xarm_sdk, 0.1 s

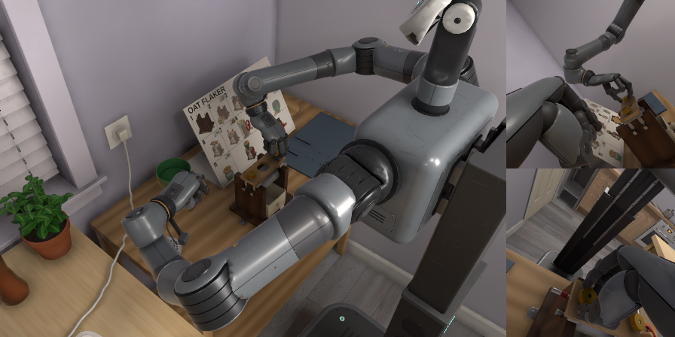R 466 -44 192, 0 0 -100, -100 8 0, 22, tips 17 28 124, 25 67 125, 6 66 125, -13 41 67. L 459 242 244, 16 -65 -74, -18 72 -67, 0, tips 23 -44 80, 24 -48 124, 6 -44 75, -13 -40 67. Base. Camera -179 725 1090, 50 -52 -69, -72 -69 0
right.set_servo_cartesian([465.8, -44.2, 192.3, 179.7, 0.1, -94.6])
right.set_gripper_position(199)
right.move_thumb(16.5, 27.6, 123.5)
right.move_index(25.3, 66.8, 125.2)
right.move_middle(5.6, 66.3, 124.8)
right.move_ring(-13.1, 40.6, 66.7)
left.set_servo_cartesian([459.2, 242.4, 244.3, -137.9, -0.3, -165.9])
left.set_gripper_position(0)
left.move_thumb(23.3, -44.2, 80.3)
left.move_index(23.5, -47.8, 124.0)
left.move_middle(5.6, -43.9, 74.8)
left.move_ring(-13.1, -40.3, 66.8)
base.move(0.0, 0.0, 0.0)

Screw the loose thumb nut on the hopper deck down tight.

right.set_servo_cartesian([466.1, -45.8, 192.7, 179.7, -0.2, -93.9])
right.set_gripper_position(40)
right.move_thumb(19.5, 49.9, 115.1)
right.move_index(24.3, 53.8, 120.7)
right.move_middle(5.6, 55.9, 119.8)
right.move_ring(-13.1, 40.6, 64.2)
left.set_servo_cartesian([459.4, 240.7, 245.2, -137.9, -0.2, -166.0])
left.move_thumb(23.3, -44.7, 80.0)
left.move_index(23.6, -46.9, 123.8)
left.move_middle(5.6, -43.3, 75.1)
left.move_ring(-13.0, -39.8, 66.3)
